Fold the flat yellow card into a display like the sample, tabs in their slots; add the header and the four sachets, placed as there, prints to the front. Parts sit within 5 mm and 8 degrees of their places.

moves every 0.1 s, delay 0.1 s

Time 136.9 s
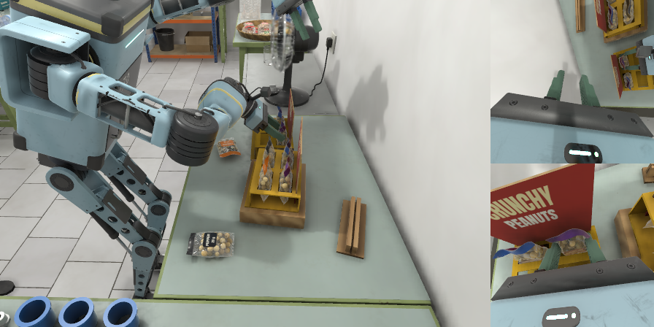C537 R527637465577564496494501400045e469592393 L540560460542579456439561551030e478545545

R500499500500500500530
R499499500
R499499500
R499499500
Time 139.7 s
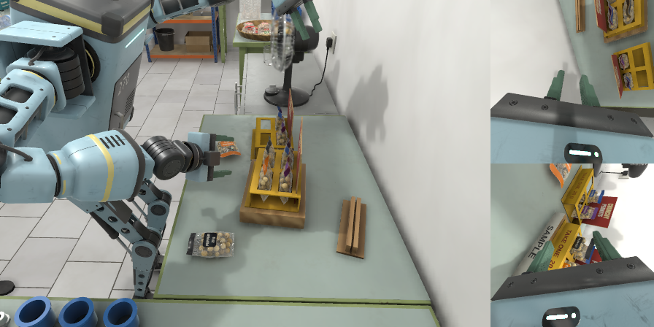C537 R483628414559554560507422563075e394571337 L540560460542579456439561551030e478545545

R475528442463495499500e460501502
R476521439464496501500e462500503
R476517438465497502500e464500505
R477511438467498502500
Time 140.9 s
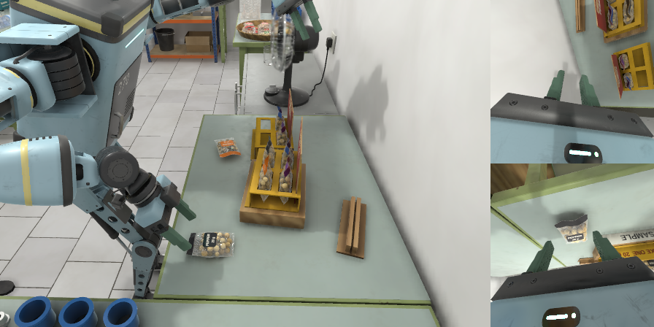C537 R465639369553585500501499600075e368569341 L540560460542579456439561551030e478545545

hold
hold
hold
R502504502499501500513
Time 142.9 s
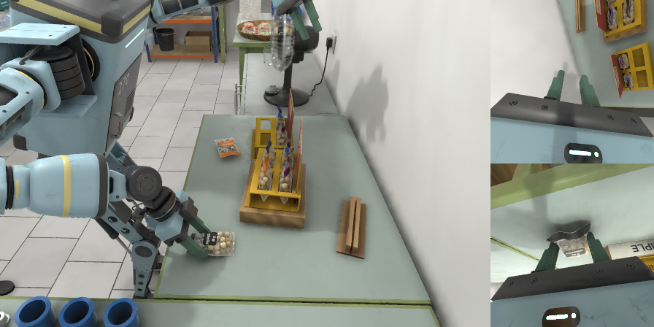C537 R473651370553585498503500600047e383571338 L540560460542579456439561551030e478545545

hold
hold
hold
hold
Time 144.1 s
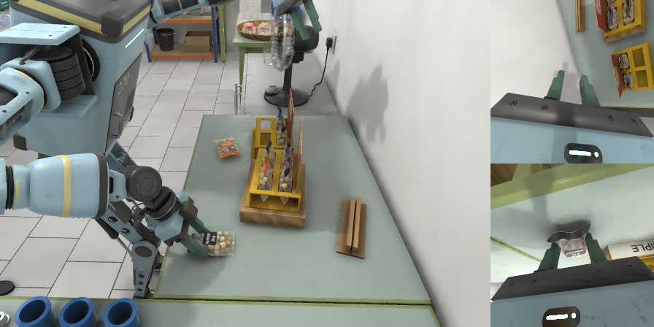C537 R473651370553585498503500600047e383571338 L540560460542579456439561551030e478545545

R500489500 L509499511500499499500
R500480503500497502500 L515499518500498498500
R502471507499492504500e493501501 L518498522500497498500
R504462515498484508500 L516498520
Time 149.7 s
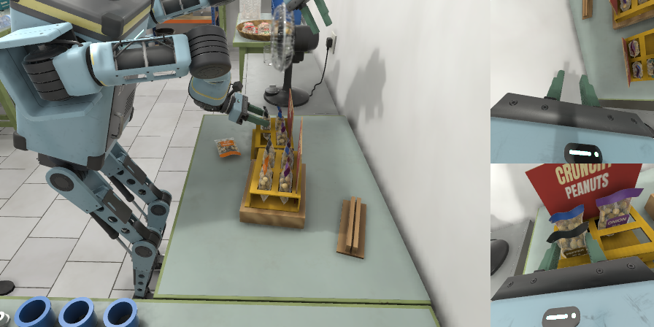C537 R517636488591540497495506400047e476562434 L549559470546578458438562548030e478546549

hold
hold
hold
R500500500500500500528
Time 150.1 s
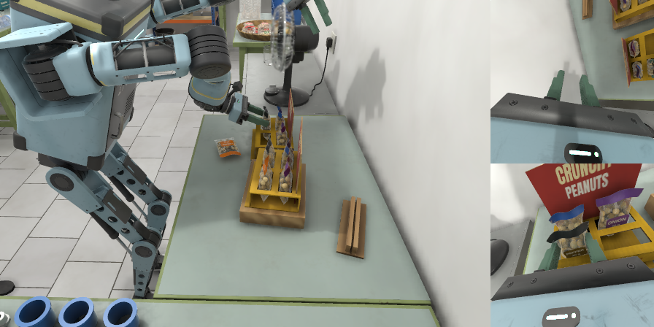C537 R517636488591540497495506400047e476562434 L549559470546578458438562548030e478546549

R499500500
hold
R498499500
R495498500
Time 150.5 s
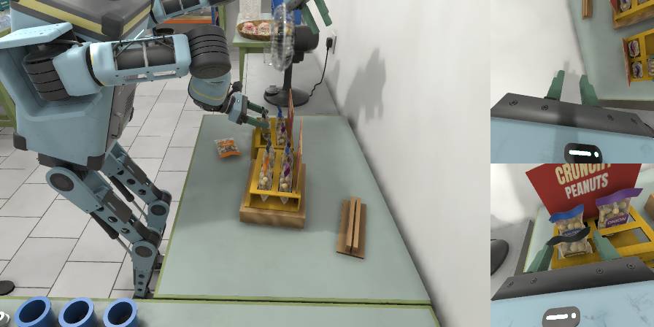C537 R516636488591540497495506400075e476562434 L549559470546578458438562548030e478546549

R489495500
R479492501500501501500
R471489500501502503500
R466491495502506510500
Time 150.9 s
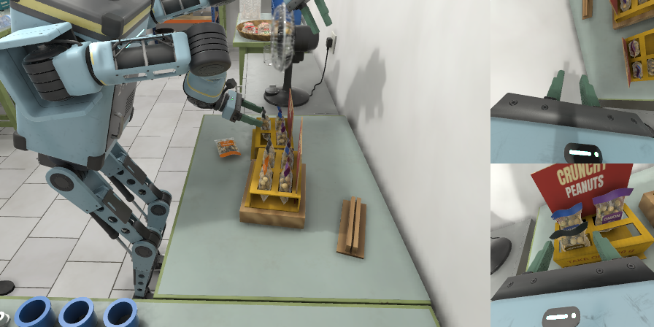C537 R508633488590542497493506400075e476559434 L549559470546578458438562548030e478546549

R464495489503512518500
R465502482505518527500
R467508476509522534500
R471509471513525537500
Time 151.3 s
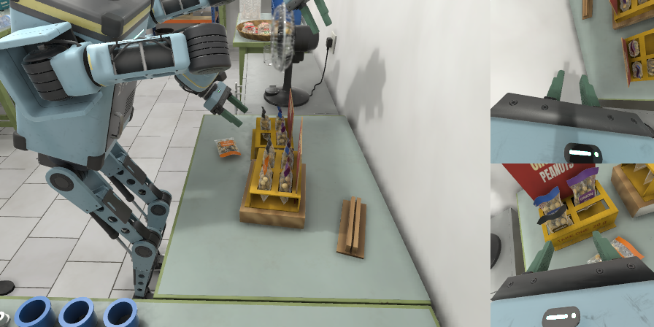C537 R493633481566573482467507406075e477560425 L549559470546578458438563548030e478546549

R474509469517526538500
R479508468521526536500
R483508469524526533500
R488508472527526530500
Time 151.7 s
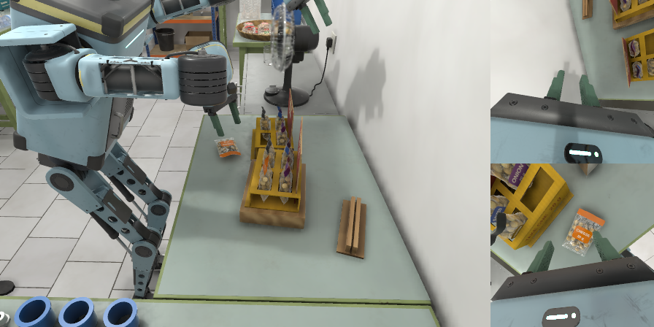C537 R483636468515599493431505428075e474568396 L549559470546578458438563548030e478546549

R493507475529527527500
R501506479530526522500
R508505483529524518500
R511504489523518512500e470517466
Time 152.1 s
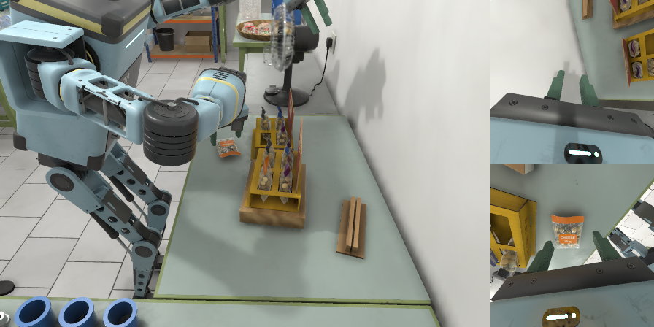C537 R483639459486592536408502461075e459581369 L549559470546578458438563548030e478546549

R510502494515512507500
R506501498508506503500
hold
hold
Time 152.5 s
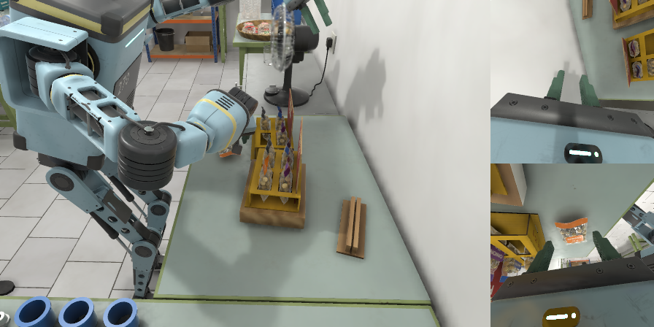C537 R485639457485585551404500472075e453584364 L549559470546578458438562548030e478546549

R500500500499500500500
hold
hold
R499503503500501500513
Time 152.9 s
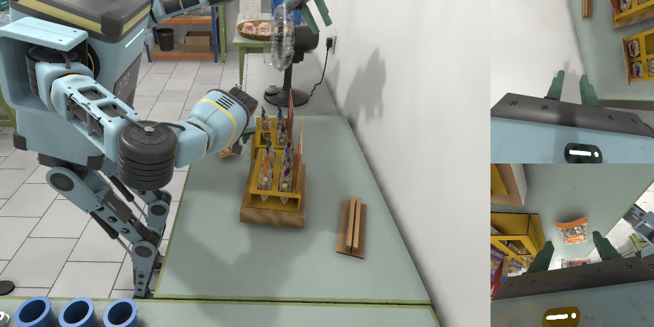C537 R485639457485585551404500472075e454583364 L549559470546578458438562548030e478546549

R498507507500502500500
R497514511500503501500
R496519513
R496520513500501500500
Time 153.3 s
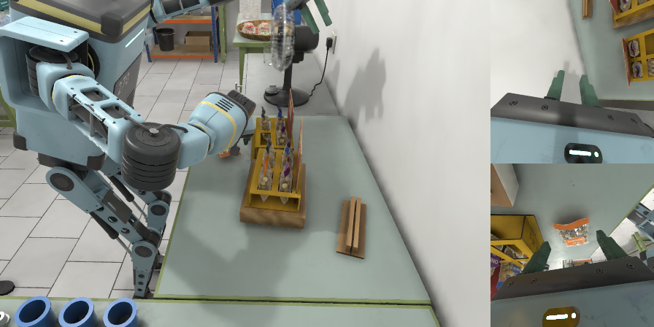C537 R484645462486585551403499475088e455586367 L549559470546578458438562548030e478546549

R497517511
R498512508
R499508504
R500504502
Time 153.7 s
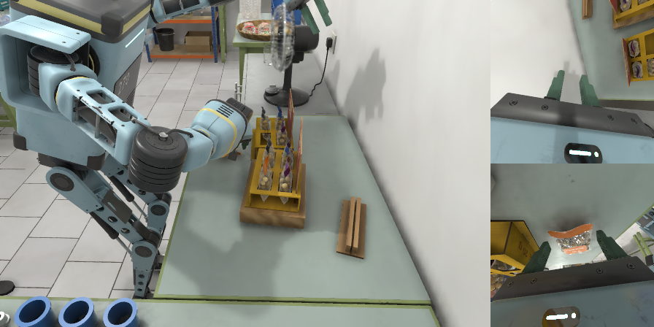C537 R483651465487585551403500475088e456590370 L549559470546578458438562548030e478546549

hold
hold
hold
hold
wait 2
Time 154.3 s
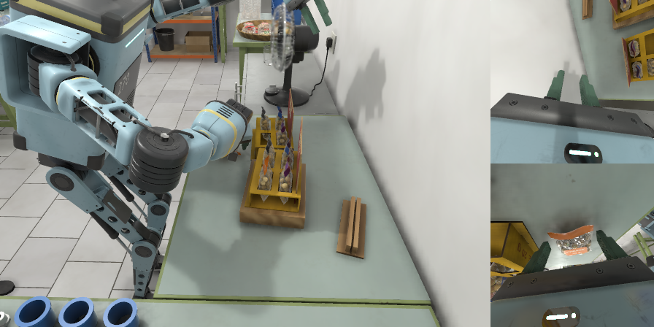C537 R483651465487585551403500475088e456590370 L549559470546578458438562548030e478546549

R500500500500500500460
R500500500500500500460
R500500500500500500463
hold
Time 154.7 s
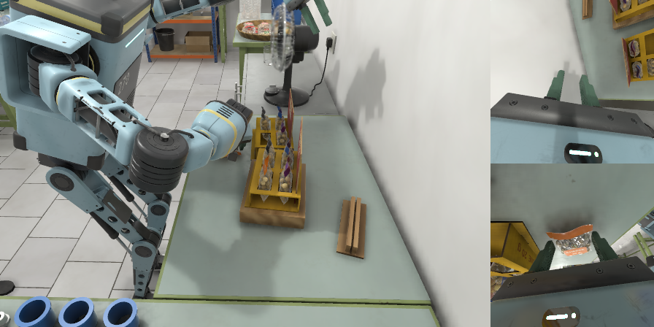C537 R483651465487585551403500475056e456590370 L549559470546578458438562548030e478546549

hold
hold
R500500500500500500497
hold
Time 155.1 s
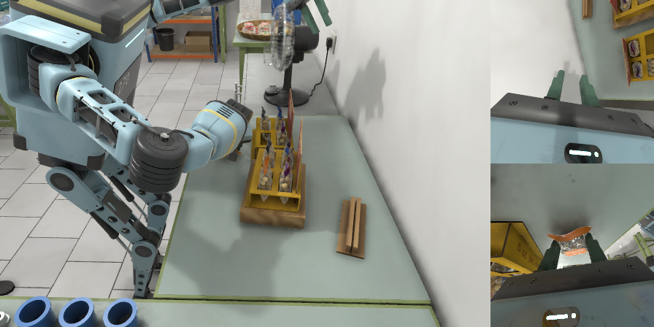C537 R483651465487585551403500475045e456590370 L549559470546578458438562548030e478546549

hold
hold
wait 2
R500495500500500500503
R499489500
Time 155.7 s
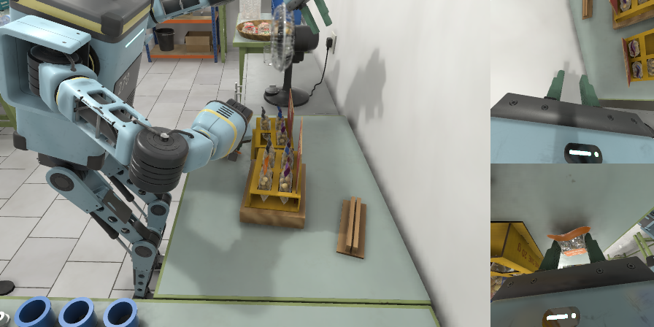C537 R483650465487585551403500475048e456590370 L549559470546578458438562548030e478546549

R499481499496499499500
R497474498490496497497
R496468498480491493500
R495467496472487489496e529456531
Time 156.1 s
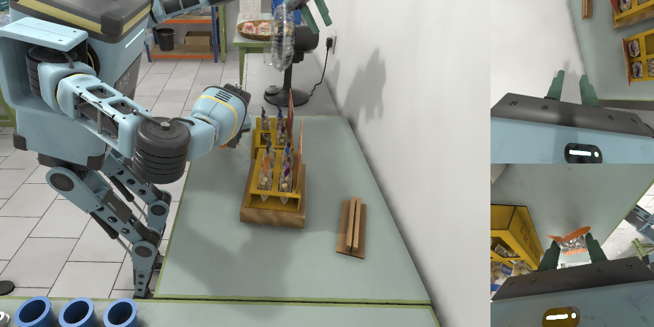C537 R482640464489592537405501469048e461581373 L549559470546578458438562548030e478546549

R498467495466483485509e531450543
R503468494464481482500e528450553
R510469495465480480500e522454556
R515472496467479478500e514458553
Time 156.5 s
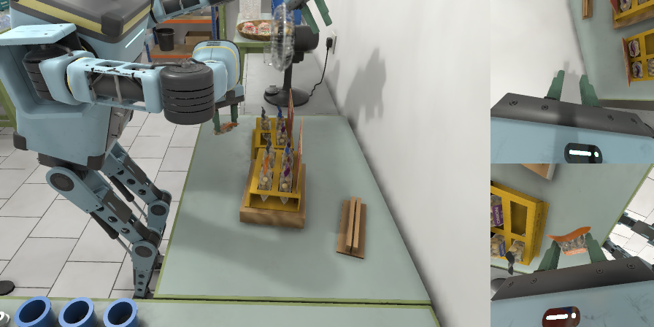C537 R484626462511599487417502444047e472560393 L549559470546578458438562548030e478546549

R522475498471477475500
R527478501475474473500
R533485503479471473500
R538490505483469474500
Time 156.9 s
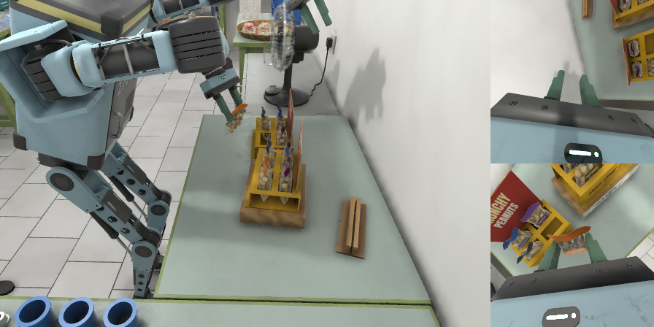C537 R495617462556575466446502416047e474547410 L549559470546578458438562548030e478546549

R542500507489468478500
R543510508494469483500
R535514506497475490500
R523513503499483496500
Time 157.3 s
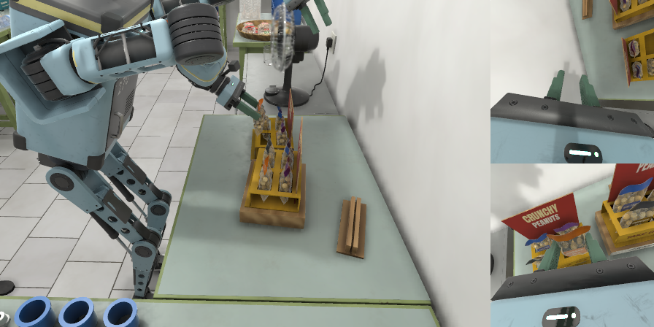C537 R511618465582555486483500402047e474546410 L549559470546578458438562548030e478546549

R511508502500491499500
hold
R500501500
hold
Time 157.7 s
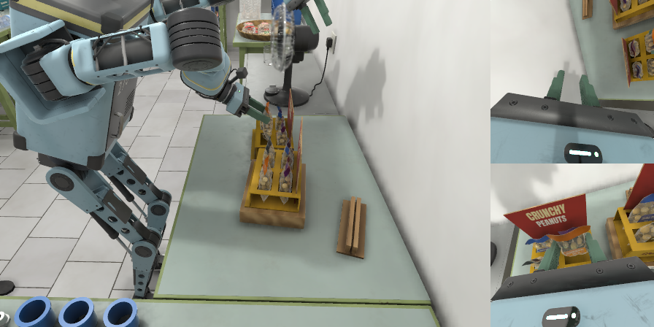C537 R515621465584553495494500400047e473547406 L549559470546578458438563548030e478546549

hold
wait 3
R500502501502500499500
R500506501504501499500
R500512500504501500500
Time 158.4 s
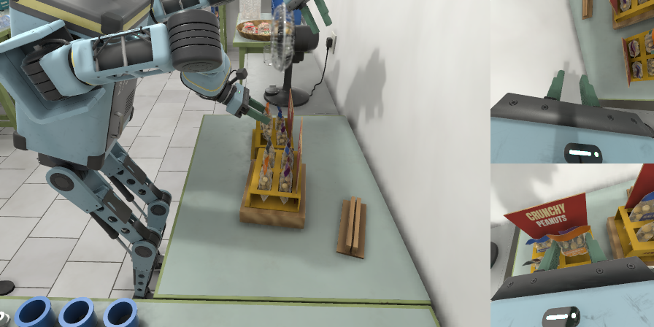C537 R515623466585553496494503400047e474549405 L549559470546578458438562548030e478546549

R501516500503500500500
R500520500
R500521500
R500520500
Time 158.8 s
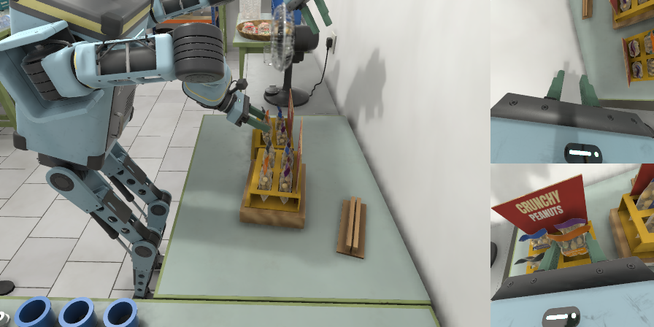C537 R515630465585553497493506400047e475555406 L549559470546578458438562548030e478546549

R500517500
R500512500
R500507500
R500503500
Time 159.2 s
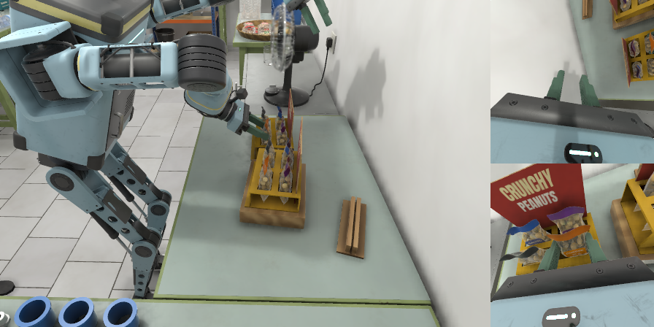C537 R515636465585553497494506400047e476559407 L549559470546578458438562548030e478546549

hold
hold
hold
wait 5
R500500500500500500528
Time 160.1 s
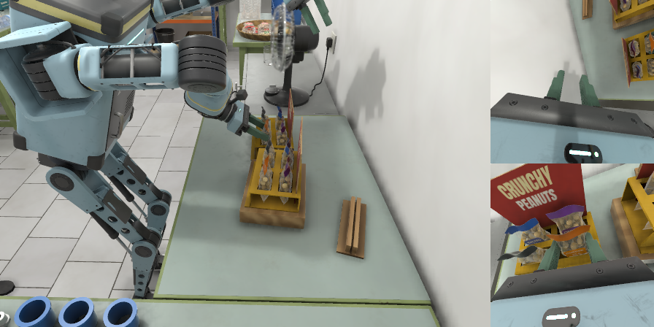C537 R515636465585553498494506400047e476559407 L549559470546578458438562548030e478546549

R499500500e500497503
R499499500
R498499500
R496498500
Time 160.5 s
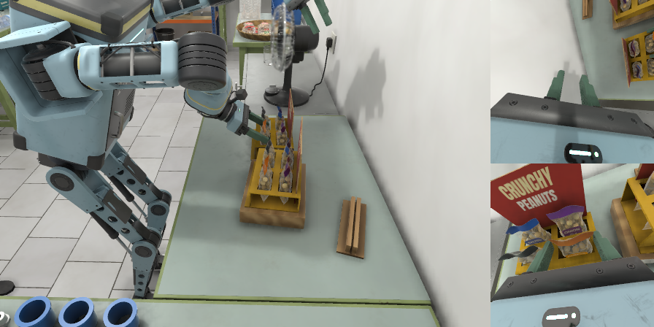C537 R515636465585553498494506400075e476558408 L549559470546578458438562548030e478546549

R492496500
R485491501
R478486501
R477480501
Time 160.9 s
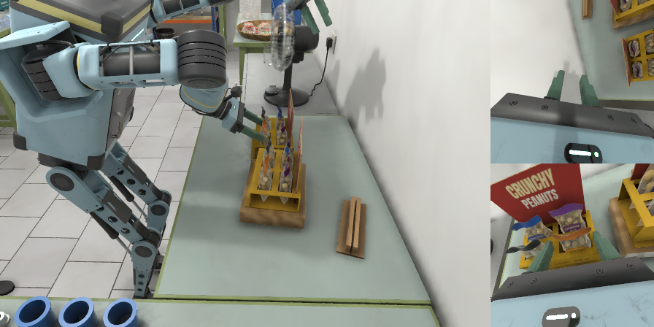C537 R509632466585553498494506400075e475556408 L549559470546578458438562548030e478546549

R480475500
R487470500
R494467500
R498472500
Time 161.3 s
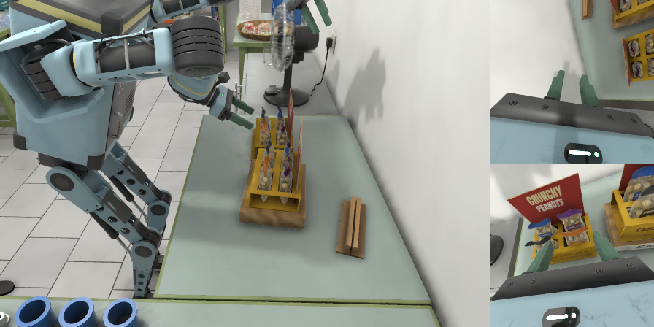C537 R503619466585553498494506400075e474548406 L549559470546578458438563548030e478546549

R500481500
R501491500
hold
hold
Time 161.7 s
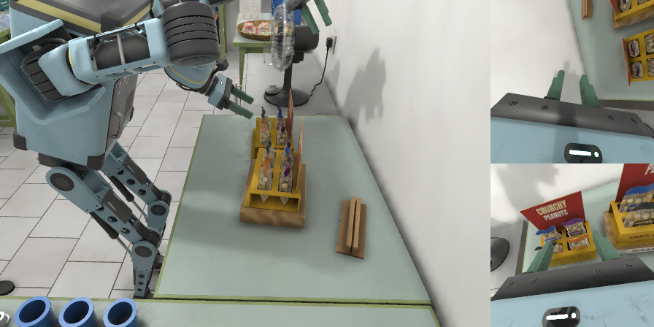C537 R503614466585553498494506400075e472544404 L549559470546578458438562548030e478546549

hold
hold
hold
hold
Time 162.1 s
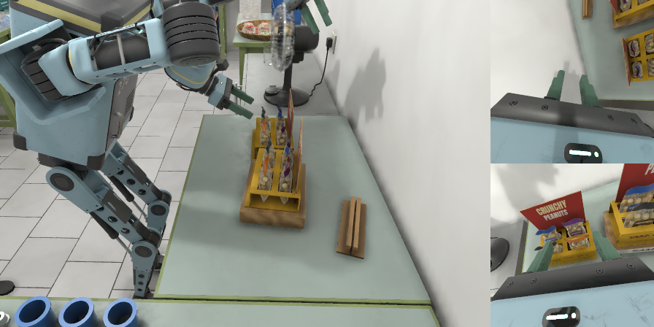C537 R503614466585553498494506400075e472544404 L549559470546578458438562548030e478546549

hold
hold
hold
hold
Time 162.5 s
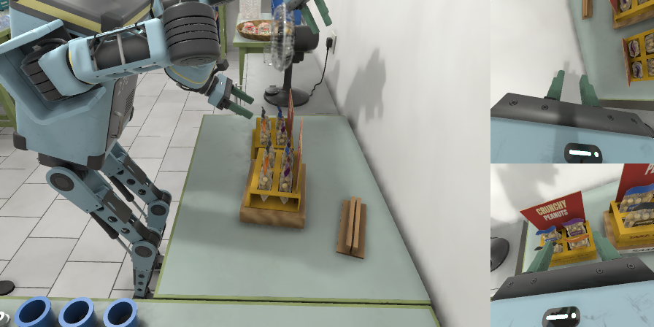C537 R503614466585553498494506400075e472544404 L549559470546578458438562548030e478546549

done
